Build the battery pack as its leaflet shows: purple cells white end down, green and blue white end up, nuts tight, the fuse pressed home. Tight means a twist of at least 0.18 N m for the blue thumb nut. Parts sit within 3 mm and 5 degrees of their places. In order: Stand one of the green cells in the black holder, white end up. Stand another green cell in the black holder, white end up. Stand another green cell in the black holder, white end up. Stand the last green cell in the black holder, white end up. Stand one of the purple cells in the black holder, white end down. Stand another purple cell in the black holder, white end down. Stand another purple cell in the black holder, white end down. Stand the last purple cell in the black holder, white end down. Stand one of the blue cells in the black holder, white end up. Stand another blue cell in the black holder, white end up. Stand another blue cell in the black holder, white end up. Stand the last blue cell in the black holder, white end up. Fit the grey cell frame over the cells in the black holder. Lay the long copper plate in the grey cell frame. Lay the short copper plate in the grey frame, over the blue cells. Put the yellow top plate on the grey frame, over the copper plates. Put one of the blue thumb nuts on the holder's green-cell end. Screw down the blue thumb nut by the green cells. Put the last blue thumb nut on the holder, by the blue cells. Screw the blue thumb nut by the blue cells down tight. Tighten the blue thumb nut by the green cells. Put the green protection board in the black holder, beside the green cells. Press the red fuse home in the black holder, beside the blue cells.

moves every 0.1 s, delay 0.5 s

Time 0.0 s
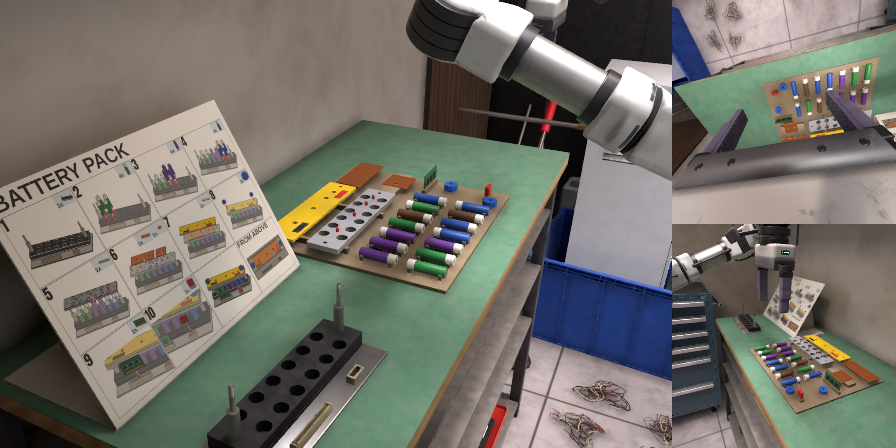C527 R586572527500600499453499412110e534533456

hold
B498498501
B493491504
B486482508
B479473512
B474466515
B471462517
B470461518
B470463518
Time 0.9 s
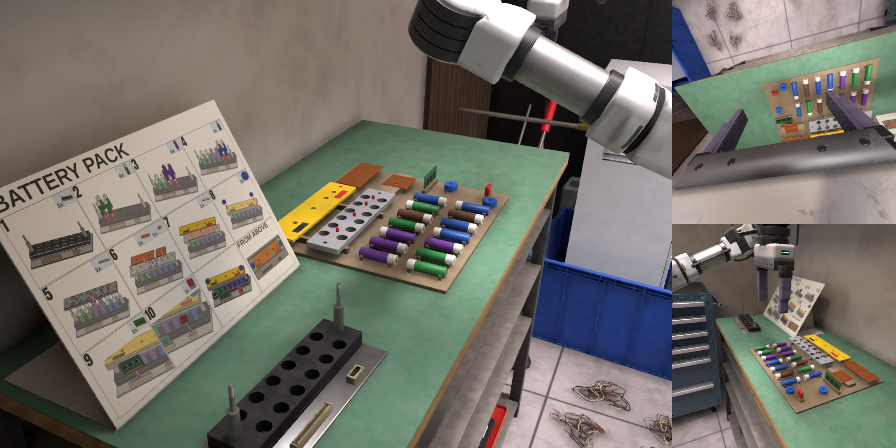C527 R587572527500600499454499411110e535533457

B473466516
B478472513
B484480509
B491489505
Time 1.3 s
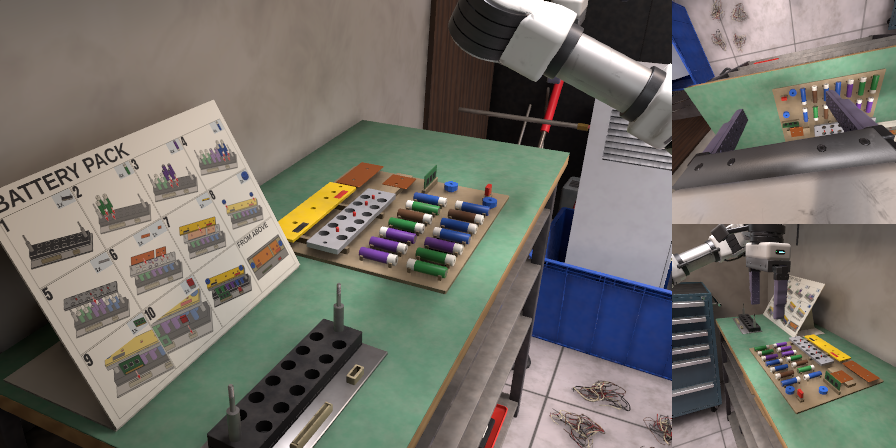C527 R598572532500600499458499409110e548533458

hold
hold
hold
hold
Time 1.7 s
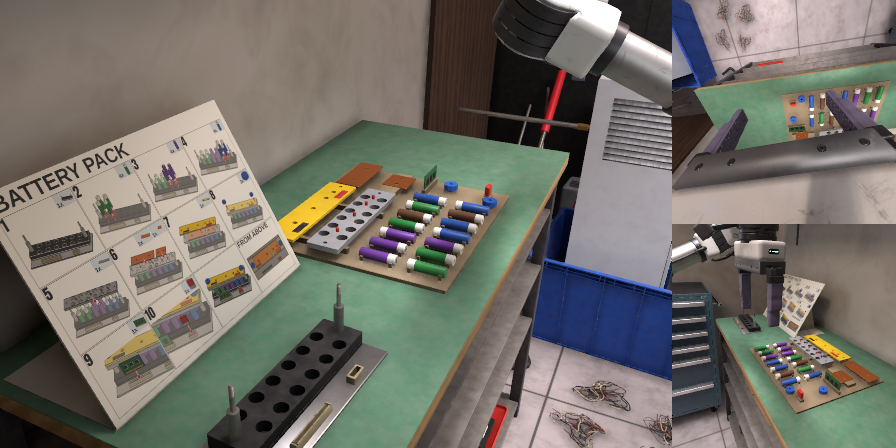C527 R608571536500600499462499408110e561533460

hold
hold
hold
R498501499500498500500
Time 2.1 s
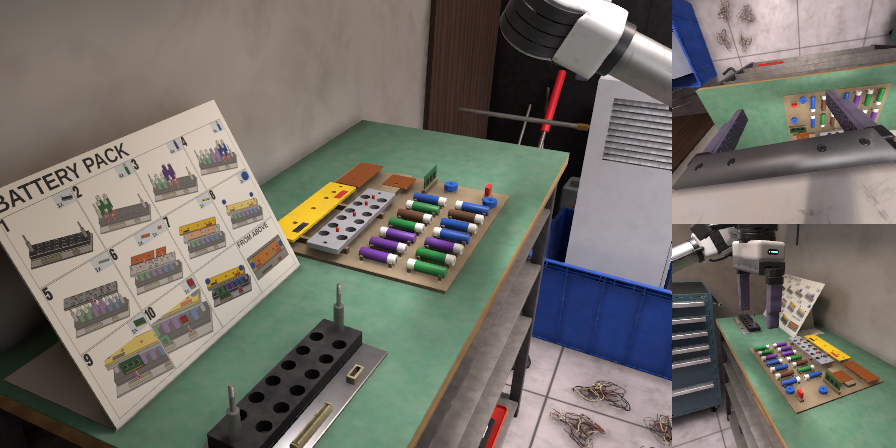C527 R609572536500600499462499407110e564533461

R496502497500495499500
R489506491499488498500
R482510485497479496460
R473515478495469495460
R466519473494460494460
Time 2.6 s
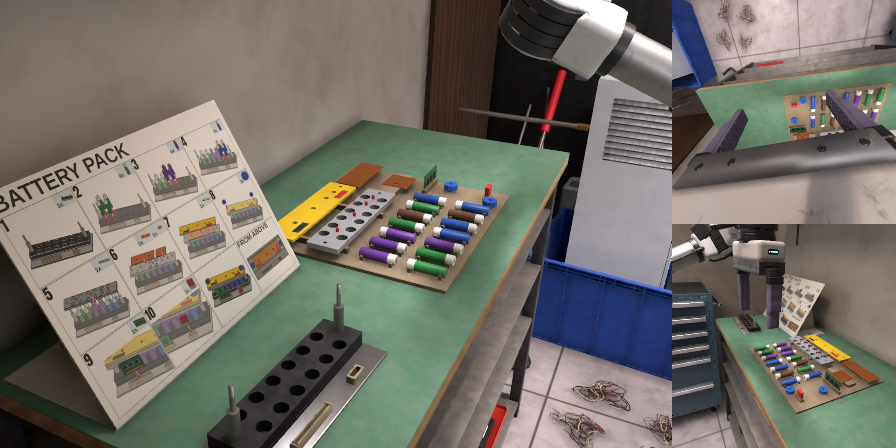C527 R609572536500600499462499407110e564533461

R461522468492455494460
R459523466490453495460
R458523466488452496460
R458523467487452496468e504496463
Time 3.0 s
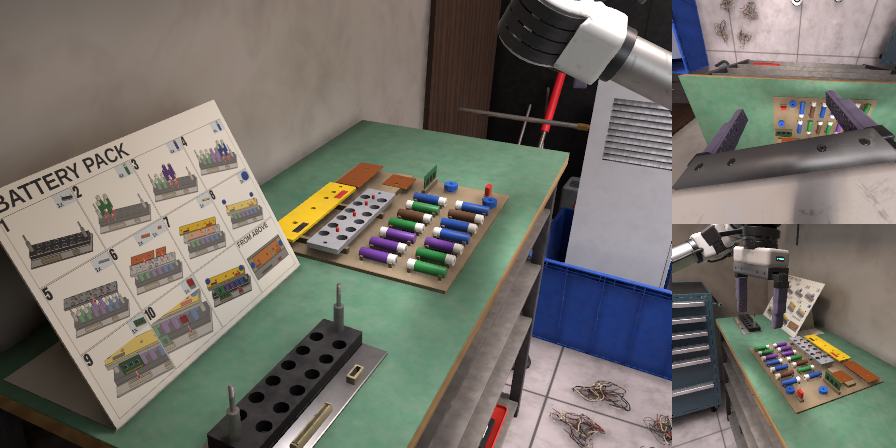C527 R604575532504600497484498401110e563534456

R458523466486452497500e505496468
R458523466484453498500e505497473
R458523466483453499500e505496480
R458523467481454499500e505495486
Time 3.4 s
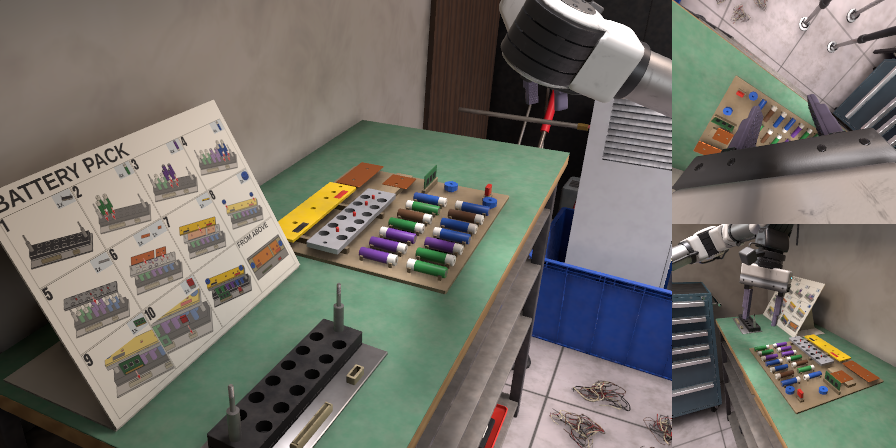C527 R588584519515598491545485412056e560537438

R458523467480455500500
R458522466478455501500
R458522466477456502500
R459522467476458502500
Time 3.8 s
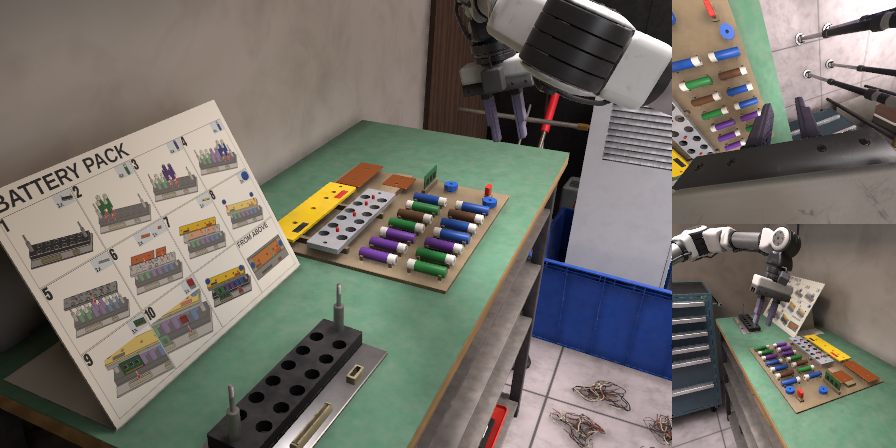C527 R570593505528595485588469466031e561536425

R462522470477461502500
R466521473478466503500
R475521480483475503500
R483521486488484502500
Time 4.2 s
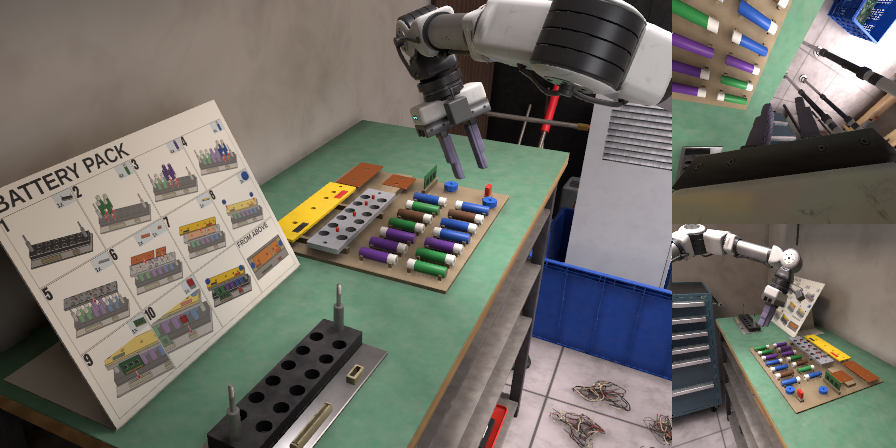C527 R553603491539589479588470536031e563535421

R491520493494492501500
R496517498497497501500
R499511500
R500506500
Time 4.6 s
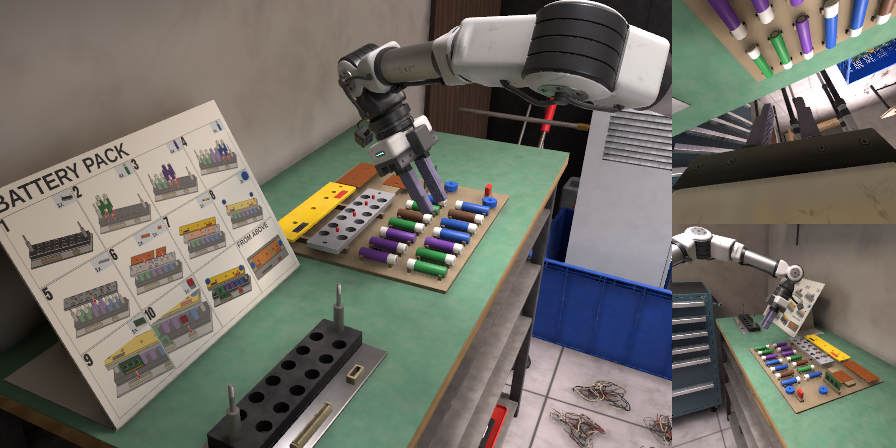C527 R538611479549583474556492582031e561537423

hold
R500501500
hold
hold
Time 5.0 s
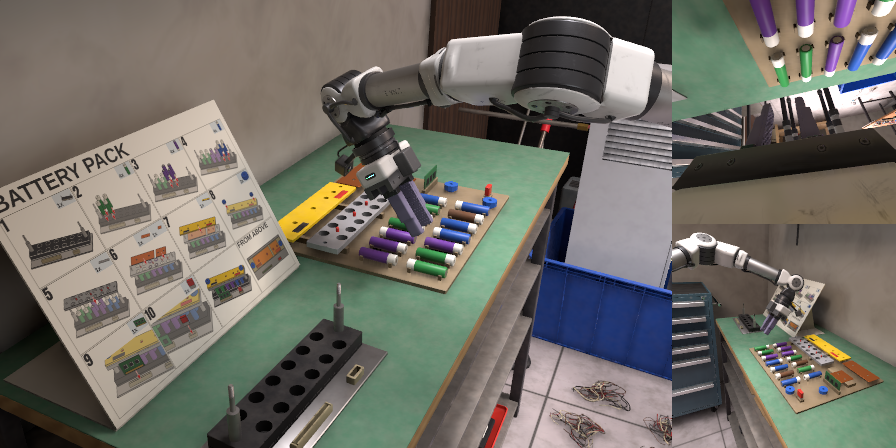C527 R534619477551582473547500588031e559542426

hold
R500501500
R500503500
R501509500
R501514501
R502517501
R502518501
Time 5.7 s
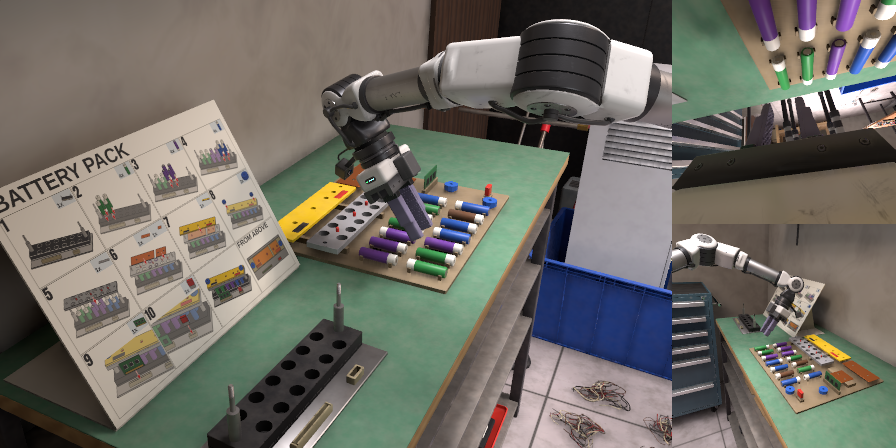C527 R534620477550582473547500588031e559543426

R502516500
R501513500
R500510500
R500510500
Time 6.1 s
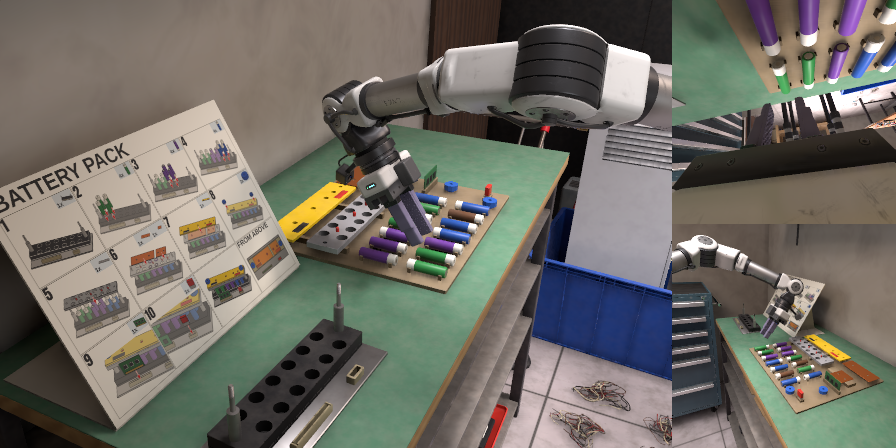C527 R534623477550582473547500588031e558545426

R500512500
R500513501
R500510501500499500500
R500506500
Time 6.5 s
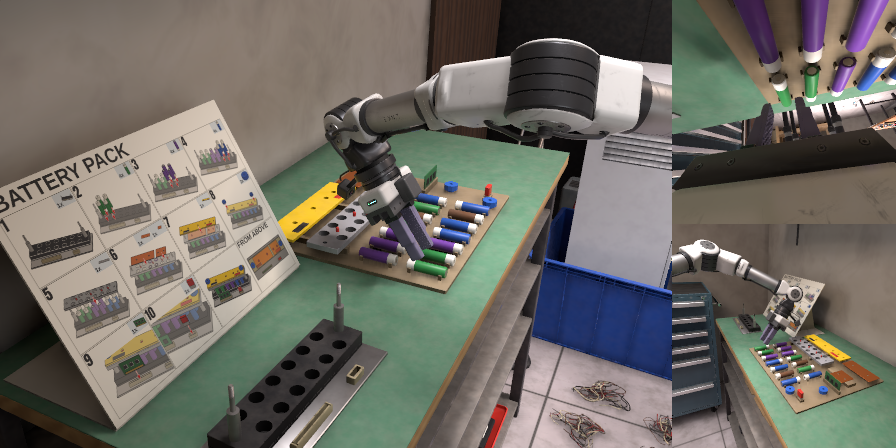C527 R535630477550582473547500588031e557548426

R500503499
hold
hold
R500500500500500500478
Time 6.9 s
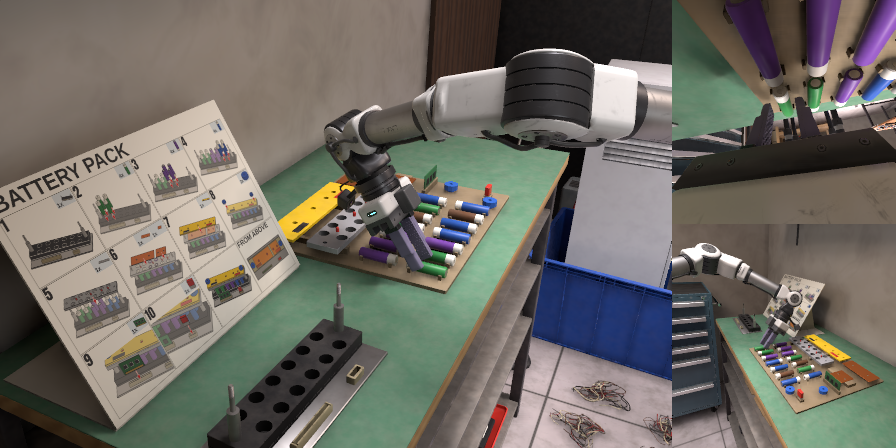C527 R535634477551582473547500588031e557551427

hold
hold
hold
hold
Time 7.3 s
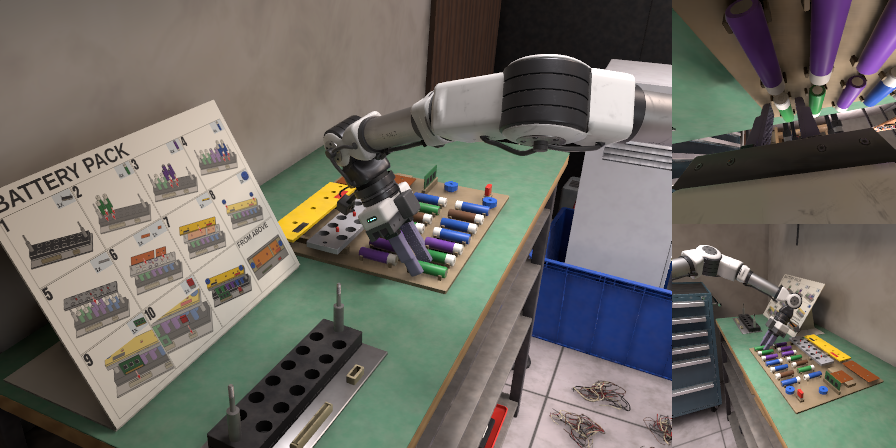C527 R535636477551582473546500589031e556552427

hold
hold
hold
R500498500
R500496500
